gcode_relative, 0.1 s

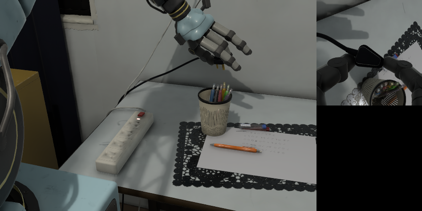R 935 -79 181, 28 -52 -80, -54 -78 32, 42, tips 0 -34 175, 30 94 176, 0 31 178, -30 94 176. Camera -111 -277 597, 82 31 -47, 33 -94 -4

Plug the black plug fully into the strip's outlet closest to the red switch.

G91 G1 X-7.7 Y12.5 Z-0.5 A-0.4 B-0.6 C-4.0 S26.7
